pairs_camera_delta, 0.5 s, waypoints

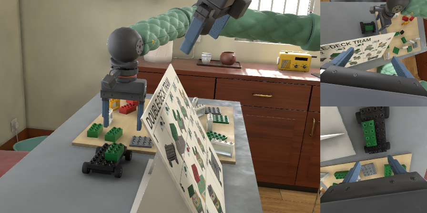R -99 46 995, -6 95 30, -99 -9 9, 77. L 83 -134 745, -37 70 62, 55 -37 75, 110. Base. Camera 440, 5 -95 -30

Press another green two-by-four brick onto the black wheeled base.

R: position x=+67 y=-45 z=+154 rotation rx=+1.2 ry=-10.9 rz=-3.9 | L: position x=+0 y=+1 z=+0 | base forward=+0 left=+0 turn_left=+0.0
